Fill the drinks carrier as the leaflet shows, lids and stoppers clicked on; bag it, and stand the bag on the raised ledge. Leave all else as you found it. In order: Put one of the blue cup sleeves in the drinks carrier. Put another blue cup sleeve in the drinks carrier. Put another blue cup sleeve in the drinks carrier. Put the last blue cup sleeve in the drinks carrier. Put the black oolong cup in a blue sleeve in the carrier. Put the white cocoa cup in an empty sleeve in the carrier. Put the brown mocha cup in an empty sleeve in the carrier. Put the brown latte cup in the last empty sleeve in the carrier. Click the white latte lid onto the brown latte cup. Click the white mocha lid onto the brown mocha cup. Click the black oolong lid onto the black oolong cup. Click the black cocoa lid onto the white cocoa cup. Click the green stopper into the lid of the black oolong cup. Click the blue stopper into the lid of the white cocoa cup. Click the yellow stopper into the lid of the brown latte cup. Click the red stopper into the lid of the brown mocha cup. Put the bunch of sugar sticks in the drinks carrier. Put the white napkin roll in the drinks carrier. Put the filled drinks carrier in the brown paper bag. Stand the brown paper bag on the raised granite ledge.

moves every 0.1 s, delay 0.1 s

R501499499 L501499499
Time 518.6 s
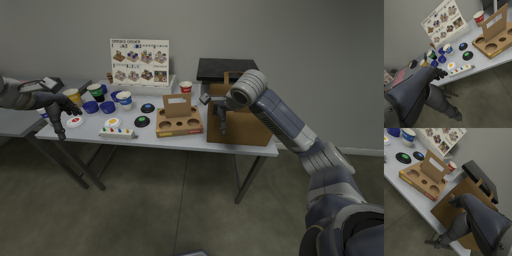C543 R527595362500600500485500599096t515488623i521606624m504606625r487607622l472604602e592586307 L403577340500600500516500401096t515512623i521394624m504394625r487393622l472396602e377574260 E491543

R500497499 L501497499
R500492499e499493500 L500492499e500493501
R500486499e500486500 L500486499e500486500
R501480499e500481500 L500480498e500481501
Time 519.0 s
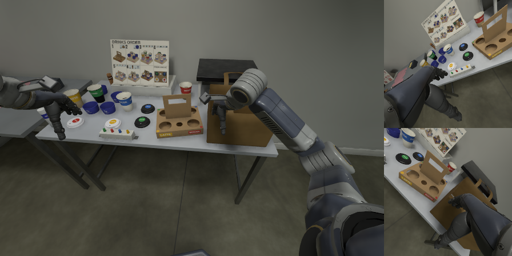C543 R527595362500600500485500599096t515488623i521606624m504606625r487607622l472604602e592587307 L403577340500600500516500401096t515512623i521394624m504394625r487393622l472396602e377575260 E491543

R501475498e499478502 L501475498e500477503
R500476499e499479502 L501476499e500478503
R500480499e499481501 L501479499e501481502
R501481499e500481500 L501480499e501481501
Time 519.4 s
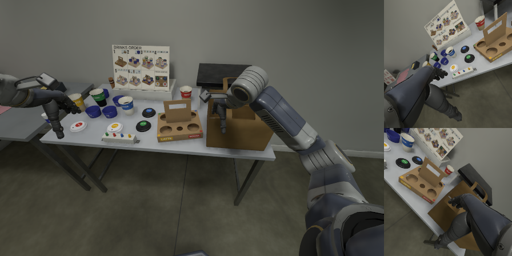C543 R527593362500600500485500599096t515488623i521606624m504606625r487607622l472604602e592586308 L403575340500600500516500401096t515512623i521394624m504394625r487393622l472396602e377574261 E491543

R501481499e500481500 L501481499e500481501
R501482499e500482500 L500482499e500482500
R500482499e499482500 L500482499e500482501
R500480499e499481500 L501480499e501481501
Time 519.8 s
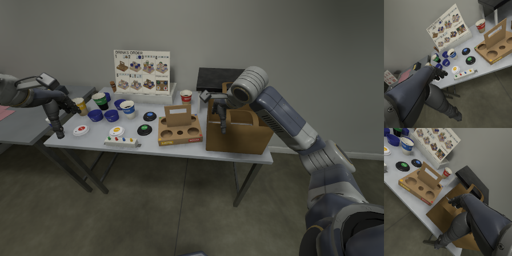C543 R527593362500600500485500599096t515488623i521606624m504606625r487607622l472604602e592586308 L403576340500600500516500401096t515512623i521394624m504394625r487393622l472396602e377574261 E491543

R500479499e499480500 L501479499e501480501
R501478499e500479500 L501478499e500478501
R501480498e500480500 L501480498e500480500
R501485498e501483498 L500484498e500484499
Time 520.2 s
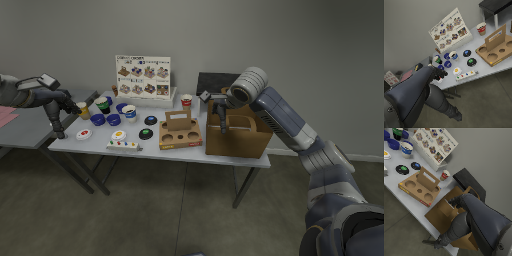C543 R527594362500600500485500599096t515488623i521606624m504606625r487607622l472604602e592586308 L403576340500600500516500401096t515512623i521394624m504394625r487393622l472396602e377574261 E491543

R501492499e500490498 L500492499e500491499
hold
hold
hold
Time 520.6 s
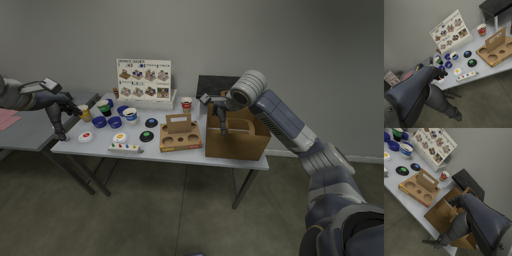C543 R527596362500600500485500599096t515488623i521606624m504606625r487607622l472604602e592586307 L403578340500600500516500401096t515512623i521394624m504394625r487393622l472396602e377574260 E491543

hold
hold
E507509
E521528
E535547
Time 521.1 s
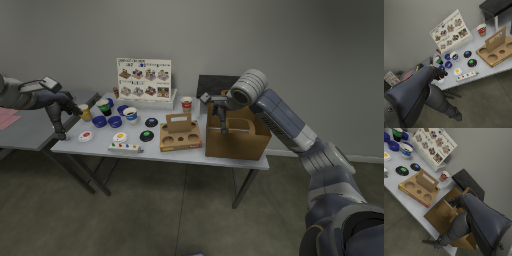C544 R528595361500600500485500599096t515488623i521606624m504606625r487607622l472604602e592586307 L404577341500600500515500401096t515512623i521394624m504394625r487393622l472396602e377574261 E491544

E537550
E526535
hold
hold
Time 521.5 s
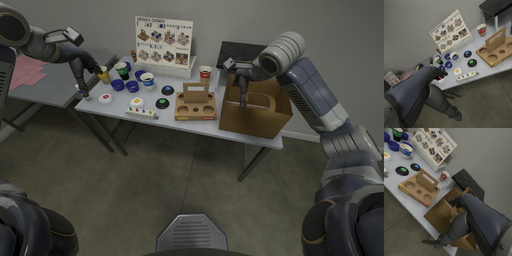C555 R546592359500600500499500600096t515488623i521606624m504606625r487607622l472604602e602582295 L420574356500600500501500400096t515512623i521394624m504394625r487393622l472396602e383570280 E499555

hold
hold
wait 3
Lr500502501
Li501500500m501500500r500525500l501510505
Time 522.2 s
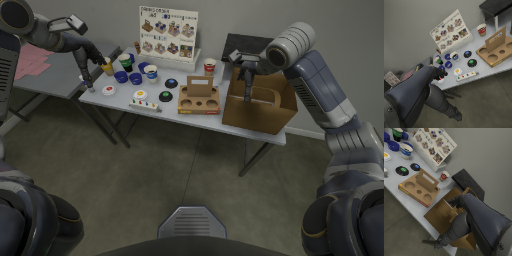C556 R548591358500600500501500600096t515488623i521606624m504606625r487607622l472604602e603582294 L422574358500600500499500400096t515512623i521394624m504394625r487393622l472396602e384570283 E500556

Li502500500m502500500r501555484l504540505
Li502500500r502558458l507562483
Lr502535448l506550456
Lr501511464l503521457
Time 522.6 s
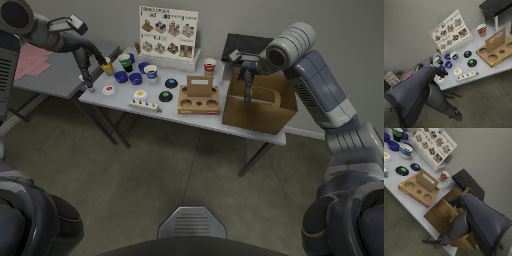C556 R548591358500600500501500600096t515488623i521606624m504606625r487607622l472604602e603582294 L422574358500600500499500400096t515512623i523395624m506394625r489456591l478453596e384570283 E500556

Ll500501478
Lr500500496l500499495
Ll501500498
Rr500498500 Ll501500498
Ri501500500m501500500r500475500l501490505
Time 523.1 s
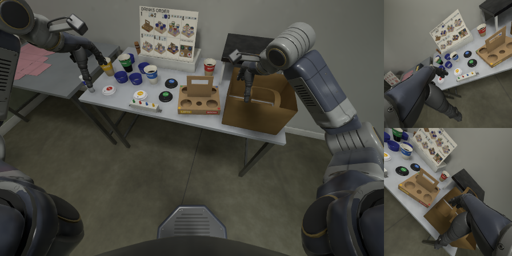C556 R548591358500600500501500600096t515488623i521606624m504606625r487607622l472604602e603582294 L422574358500600500499500400096t515512623i523394624m506394625r490460566l479462562e384570283 E500556

Ri502500500m502500500r501445484l504460505 Ll500500498
Ri502500500r502442458l507438483
Rr502465448l506451456
Rr501489468l503479457
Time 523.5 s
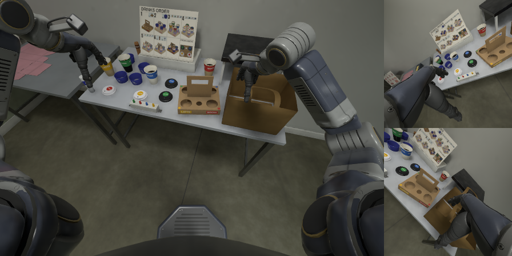C556 R548591358500600500501500600096t515488623i523605624m506606625r489544591l478547596e603582294 L422574358500600500499500400096t515512623i523394624m506394625r490460566l479461560e384570283 E500556

Rl500499479
Rr501500498l500500495
R496503499r501500498l500500498
R483517501500503500500r500500498
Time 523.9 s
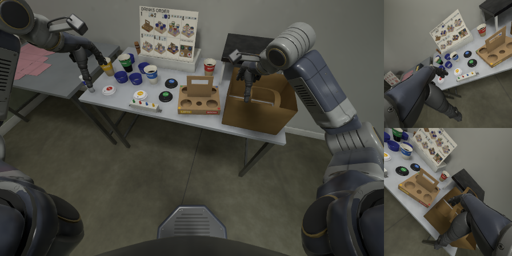C556 R548592358500600500501500600096t515488623i523606624m506606625r490540570l479538563e603582294 L422574358500600500499500400096t515512623i523394624m506394625r490460566l479461560e384570283 E500556

R469531503500505500500r500501497l500501497
R464536503500506500500
R463536503501506500500r500500498e477513511
R464536503501505500500e476513510
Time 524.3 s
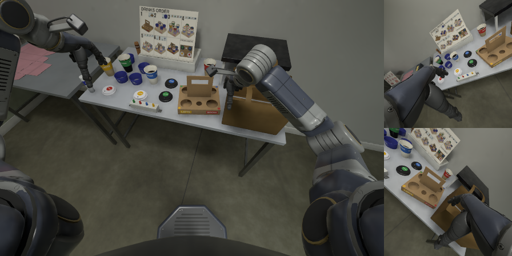C556 R535605360500600499509501600096t515488623i523606624m506606625r490540567l478539560e596587298 L422574358500600500499500400096t515512623i523394624m506394625r490460566l479461560e384570283 E500556

R464536503500505500500e473512511
R464536503500506500500e470511511
R465536503501506500500e470511509
R465537503501506500500e469511507
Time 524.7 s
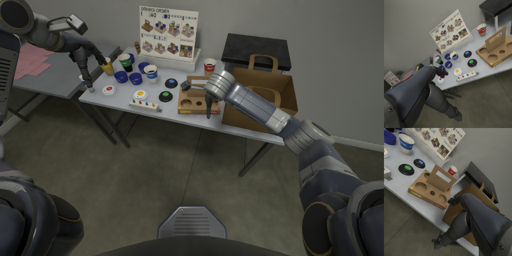C556 R518621362500600500517500599096t515488623i523606624m506606625r490540566l478539560e584592303 L422574358500600500499500400096t515512623i523394624m506394625r490460566l479461560e384570283 E500556

R464536503501505500500e467510507
R464536503500505501500e465508506
R468532502500505501500e467506504
R482518501501503500500
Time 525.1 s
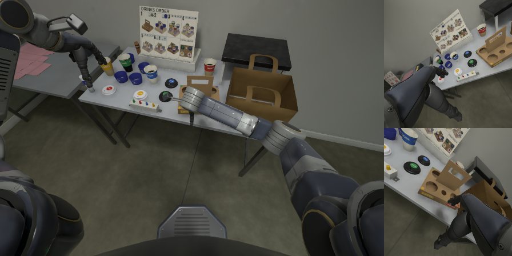C556 R502638364500600499525501597096t515488623i523606624m506606625r490540566l478539560e570597306 L422574358500600500499500400096t515512623i523394624m506394625r490460566l479461560e384570283 E500556

hold
hold
hold
hold
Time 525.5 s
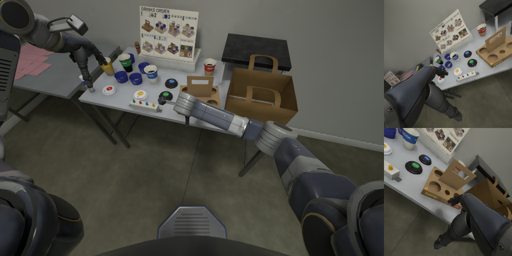C556 R499641365500600500527500596096t515488623i523606624m506606625r490540566l478539560e565598306 L422574357500600500499500400096t515512623i523394624m506394625r490460566l479461560e384570283 E500556

hold
hold
R501498498
hold
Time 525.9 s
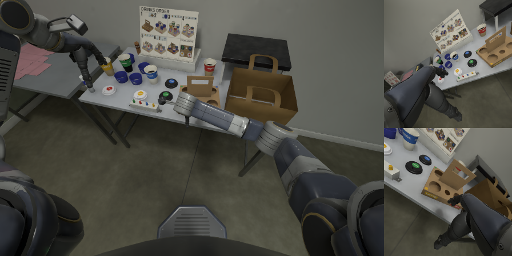C556 R499641365500600500527500596096t515488623i523606624m506606625r490540566l478539560e565598306 L422574358500600500499500400096t515512623i523394624m506394625r490460566l479461560e384570283 E500556

hold
hold
hold
B501501500
B503505499
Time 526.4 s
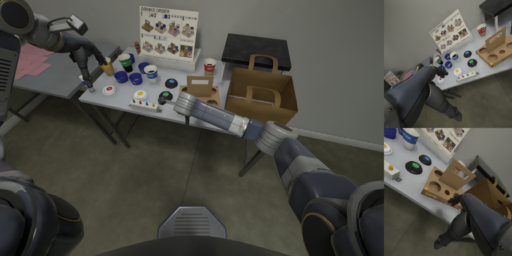C556 R499641364500600500527500596096t515488623i523606624m506606625r490540566l478539560e565598306 L422574358500600500499500400096t515512623i523394624m506394625r490460566l479461560e384570283 E500556

L501499499 B506511497
B510517496
B513521495
B516526494
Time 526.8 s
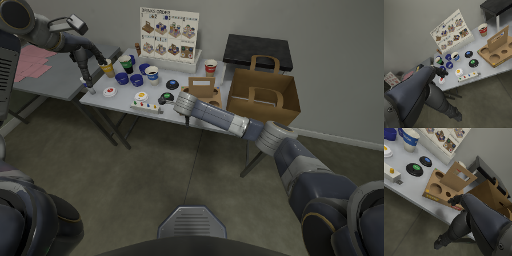C556 R499641365500600500527500596096t515488623i523606624m506606625r490540566l478539560e565598307 L422573358500600500499500400096t515512623i523394624m506394625r490460566l479461560e384570282 E500556

B518531493
B521536491
B524539490
B526543490
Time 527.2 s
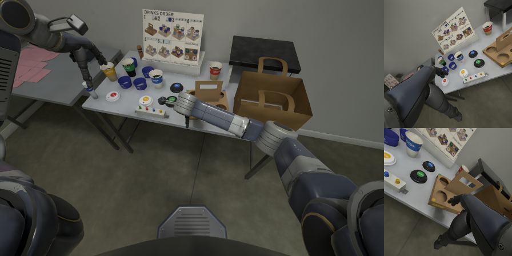C556 R499641365500600500527500596096t515488623i523606624m506606625r490540566l478539560e566598306 L422574358500600500499500400096t515512623i523394624m506394625r490460566l479461560e385570281 E500556

B528547489
B530550488
B532553487
B534556487
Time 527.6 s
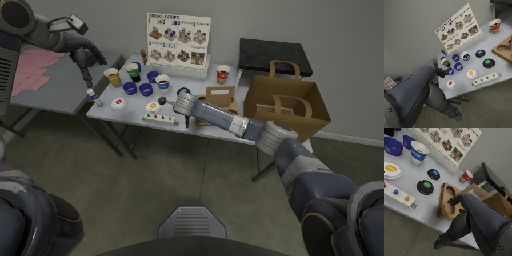C556 R499641365500600500527500596096t515488623i523606624m506606625r490540566l478539560e567598305 L422574358500600500499500400096t515512623i523394624m506394625r490460566l479461560e386570281 E500556

B535558486
B536559486
B536560485
B537561485
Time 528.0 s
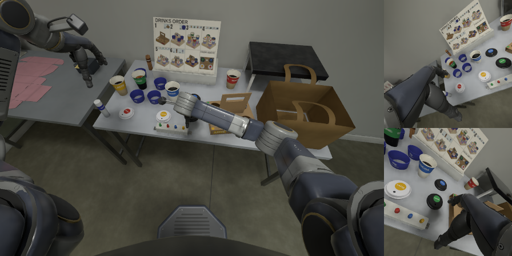C556 R499641365500600500527500596096t515488623i523606624m506606625r490540566l478539560e568598305 L422574358500600500499500400096t515512623i523394624m506394625r490460566l479461560e387570280 E500556

B537561485
B537561486
B536560486
B536559486
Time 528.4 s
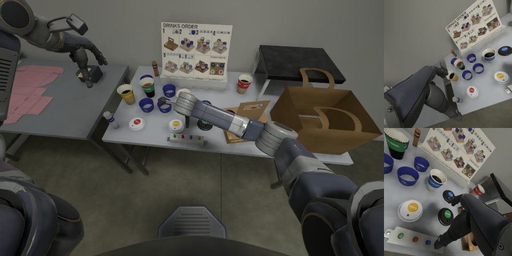C556 R499641364500600500527500596096t515488623i523606624m506606625r490540566l478539560e568598305 L422574358500600500499500400096t515512623i523394624m506394625r490460566l479461560e387570280 E500556

B535557486
B533555487
B532553487
B530550488
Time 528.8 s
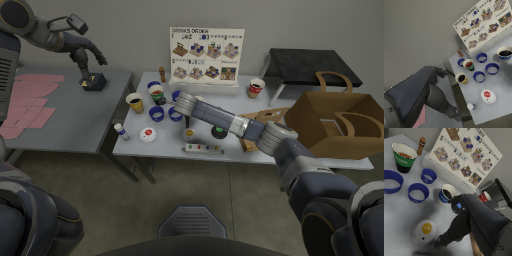C556 R500641364500600500527500596096t515488623i523606624m506606625r490540566l478539560e568598305 L423574357500600500499500400096t515512623i523394624m506394625r490460566l479461560e387570280 E500556

B528547489
B526543490
B524539490
B521535491
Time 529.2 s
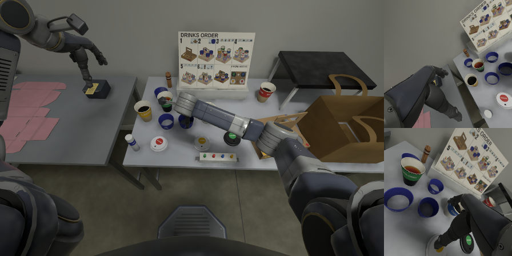C556 R500641364500600500527500596096t515488623i523606624m506606625r490540566l478539560e567598305 L423574357500600500499500400096t515512623i523394624m506394625r490460566l479461560e387570281 E500556

B518530493
B515526494
B512521495
B509516496
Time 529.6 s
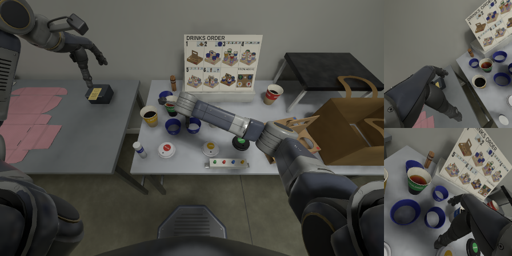C556 R500641364500600500527500596096t515488623i523606624m506606625r490540566l478539560e567598305 L423574357500600500499500400096t515512623i523394624m506394625r490460566l479461560e385570281 E500556

B506510498
B503505499
hold
hold
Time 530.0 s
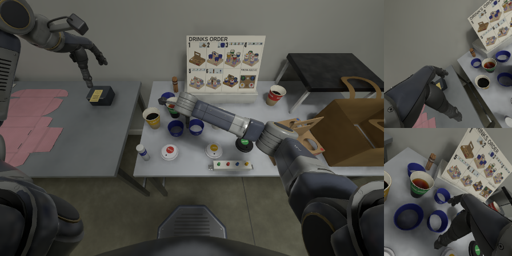C556 R500641364500600500527500596096t515488623i523606624m506606625r490540566l478539560e566598306 L423574357500600500499500400096t515512623i523394624m506394625r490460566l479461560e385570282 E500556

hold
hold
R497501500
R486508501
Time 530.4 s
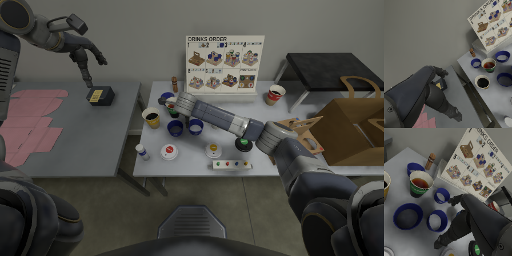C556 R499641365500600500527500596096t515488623i523606624m506606625r490540566l478539560e565598307 L422574358500600500499500400096t515512623i523394624m506394625r490460566l479461560e384570283 E500556

R475515502
R469518503
R468518503
R469518503
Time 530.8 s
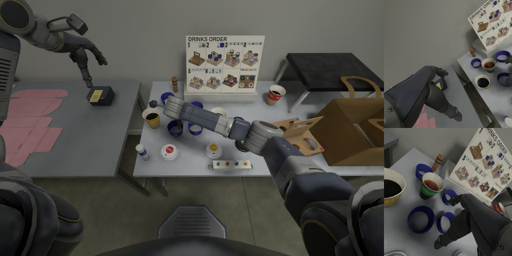C556 R488648366500600500527500596096t515488623i523606624m506606625r490540566l478539560e555598308 L422574357500600500499500400096t515512623i523394624m506394625r490460566l479461560e384570283 E500556

R471516503e468494501
R483509501e480494501
R496502500
hold
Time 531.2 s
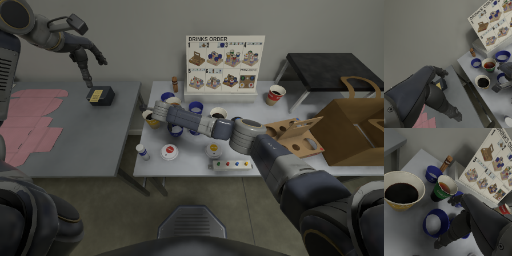C556 R478654367501600500527500596096t515488623i523606624m506606625r490540566l478539560e543596308 L423574357500600500499500400096t515512623i523394624m506394625r490460566l479461560e384570283 E500556

hold
hold
hold
R500510498
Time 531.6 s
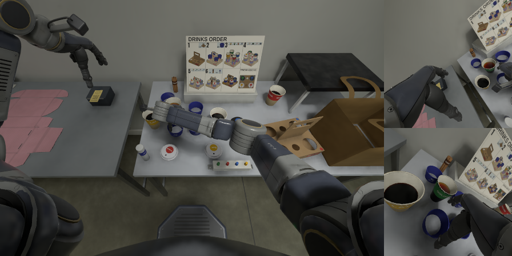C556 R478654367500600500527500596096t515488623i523606624m506606625r490540566l478539560e543596308 L422574357500600500499500400096t515512623i523394624m506394625r490460566l479461560e384570283 E500556

R500521497
R501524497
R501521498500500501500
R501519499
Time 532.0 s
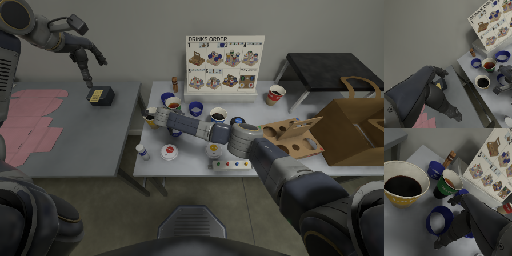C556 R478663367500600500527500596096t515488623i523606624m506606625r490540566l478539560e541598306 L422574357500600500499500400096t515512623i523394624m506394625r490460566l479461560e384570283 E500556

R501516499
R501510499
hold
hold
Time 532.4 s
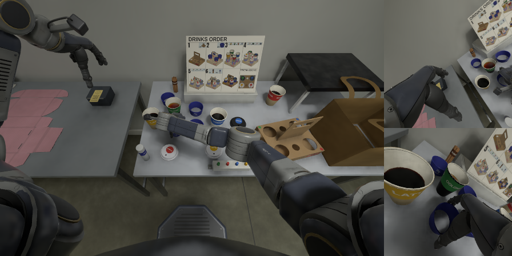C556 R478669367500600500527500596096t515488623i523606624m506606625r490540566l478539560e540600304 L422574357500600500499500400096t515512623i523394624m506394625r490460566l479461560e384570283 E500556

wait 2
Rt500504501i500493501m500496500
Ri500492501m500495500
Rt500504501i500493500m500495500
Rt500507500i501495500m500495500
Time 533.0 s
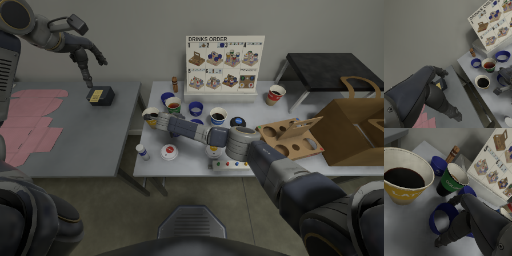C556 R478669367500600500527500596094t515491624i523598625m506602625r490540566l478539560e540600304 L422574357500600500499500400096t515512623i523394624m506394625r490460566l479461560e384570283 E500556

Rt500506500i501495500m500495500
Rt499500500i500499500m500495500
Rt500498500m501495500
Rm501495500
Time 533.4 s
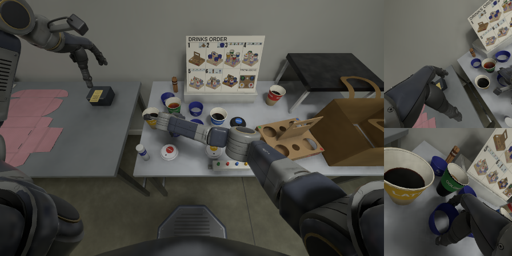C556 R478669367500600500527500596087t515494624i524595625m506596625r490540566l478539560e540600304 L422574357500600500499500400096t515512623i523394624m506394625r490460566l479461560e384570283 E500556

Rm500499500
Rt500508502i500496501m500499500l501500499
Rt500513502i500494501m500496500r500500498l501500497
Rt500516502i500492501m500493500r500500497
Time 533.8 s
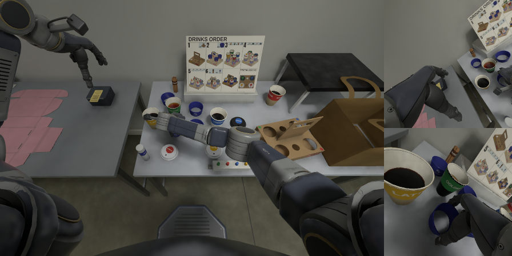C556 R478669367500600500527500596085t515495624i524594625m506595625r490540566l479539559e540600304 L422574357500600500499500400096t515512623i523394624m506394625r490460566l479461560e384570283 E500556

Rt500514502r500500497l501500497
Ri499491501r500500497
R501497499m500493500r500500497l500500498
R501486499r500500497l500500498
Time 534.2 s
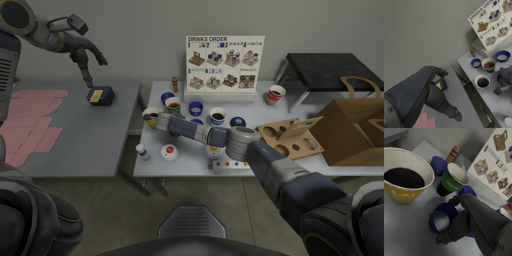C556 R478669367500600500527500596082t515497625i524594626m506594625r490540562l479539556e540600304 L422574357500600500499500400096t515512623i523394624m506394625r490460566l479461560e384570283 E500556

R502474498
R508467493500501500500r500501497l500501498e514493508
R515464487500503500500e520494508
R523463481500505500500
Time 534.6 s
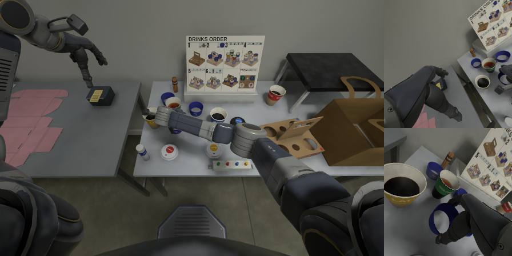C556 R480657365499600500528500596082t515497625i524593626m506594625r490540558l479540553e544599306 L423574357500600500499500400096t515512623i523394624m506394625r490460566l479461560e384570283 E500556

R528465476499507500500r499501499l500501498
R533470472499508499500
R536475470499508499500
R539485467499508500500r500501499e530510490
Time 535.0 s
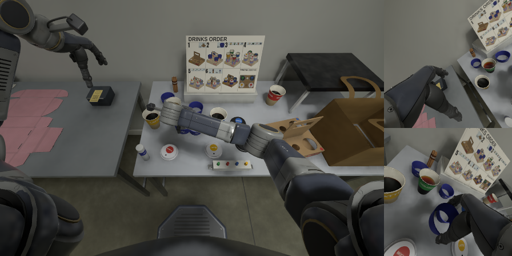C556 R492642355499600500538500593082t515497625i524593626m506594625r490541557l478541551e556600306 L422574357500600500499500400096t515512623i523394624m506394625r490460566l479461560e384570283 E500556

R541493466500508500500e531512485
R541497465500507499500e530514481
R541499465499507499500r500502499e529515477
R543501466499508499500e529515474
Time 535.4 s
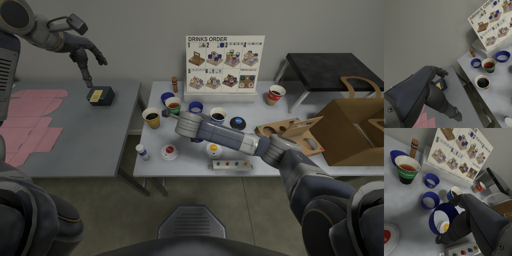C556 R509639340499600501548500588082t515497625i524593626m506594625r490542556l478541551e570605299 L422574358500600500499500400096t515512623i523394624m506394625r490460566l479461560e384570283 E500556

R544501467499508500500e530513471
R545501471499508500500e532510469
R547500475499508499500e533505468
R550500480499508499500e535501466
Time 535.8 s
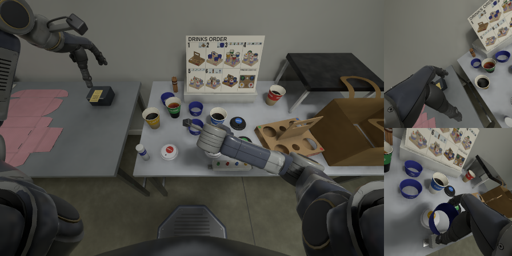C556 R529639327499600501558500581082t515497625i524593626m506594625r490543556l478541551e584611286 L422574358500600500499500400096t515512623i523394624m506394625r490460566l479461560e384570283 E500556

R552501485499508499500e536497464
R552501490500508500500e535493463
R553500495500508500500e532489463
R553500500499508499500e528487465
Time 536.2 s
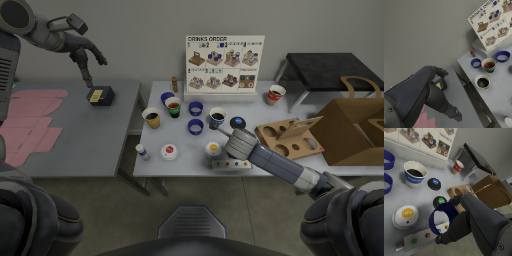C556 R551639321499600501568500574082t515497625i524593626m506594625r490543556l478541551e599610270 L422574358500600500499500400096t515512623i523394624m506394625r490460566l479461560e384570283 E500556

R552500504499508499500e523486468 L501499499
R552500506500507500500e519486470
R552500508500507500500e516487472
R552499508500508500500e512488477
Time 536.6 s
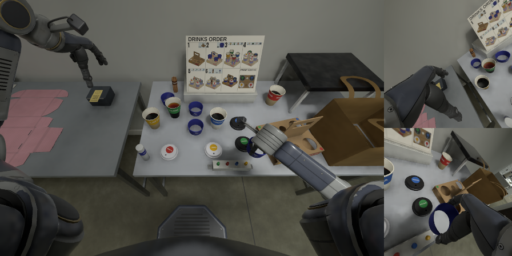C556 R574639324499600500576501566082t515497625i524593626m506594625r490543556l478541551e610604254 L422574358500600500499500400096t515512623i523394624m506394625r490460566l479461560e384570283 E500556

R551499508500507500500e509489480
R551500508501507499500e508490483
R551501508501508499500e506491487
R548507507500507500500e503495491
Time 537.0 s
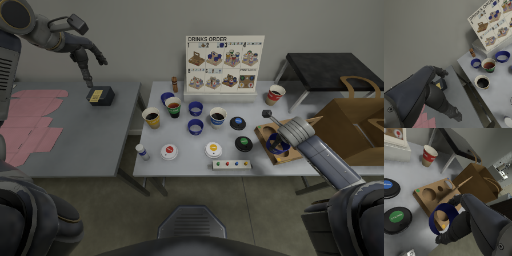C556 R597639328500600500583500557082t515497625i524593626m506594625r490543556l478541551e614599245 L422574358500600500499500400096t515512623i523394624m506394625r490460566l479461560e384570283 E500556

R541516506500506500500e500500493
R525525504501504500500e497505496
R509528501501502499500
R500518499
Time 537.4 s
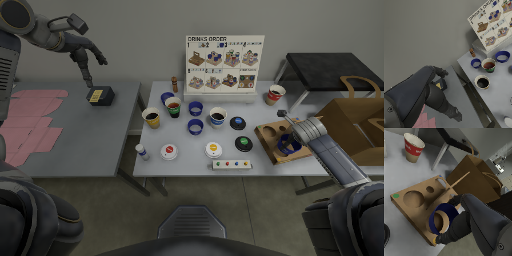C556 R612648330499600500587501550082t515497625i524593626m506594625r490543556l478541551e615598241 L422573358500600500499500400096t515512623i523394624m506394625r490460566l479461560e383570283 E500556

hold
hold
hold
R500500499
Rt500511501i500493500m499494500
